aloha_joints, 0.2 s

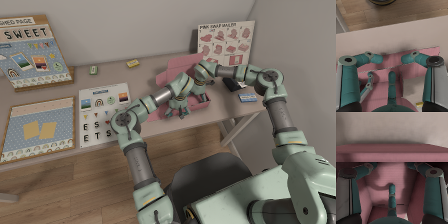R joints 99 25 -115 73 -101 86 51, 592 -179 18, -1 0 -100, -85 52 1, 76, tips 0 -46 147, 41 23 147, -39 23 147. L joints 88 8 -85 83 -133 115 143, 517 -23 65, 4 0 -100, -28 96 -1, 44, tips 0 30 132, 26 -15 133, -26 -15 133. Torso joints 268. Base. Camera 114 231 822, 47 -24 -85, -36 -93 7
[1.532, 0.137, -1.481, 1.448, -2.326, 2.012, 2.488, 0.31, 0.000, 0.030, 0.132, 0.026, -0.015, 0.133, -0.026, -0.015, 0.133, 1.720, 0.434, -2.002, 1.277, -1.755, 1.503, 0.887, 0.53, 0.000, -0.046, 0.147, 0.041, 0.023, 0.147, -0.039, 0.023, 0.147, 0.268, 0.000, 0.000, 0.000]

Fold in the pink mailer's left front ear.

[1.499, 0.151, -1.518, 1.452, -2.310, 1.936, 2.319, 0.31, 0.000, 0.030, 0.133, 0.027, -0.015, 0.133, -0.026, -0.015, 0.133, 1.695, 0.435, -2.007, 1.283, -1.772, 1.472, 0.913, 0.55, 0.000, -0.047, 0.147, 0.037, 0.023, 0.149, -0.044, 0.024, 0.149, 0.267, 0.000, 0.000, 0.000]
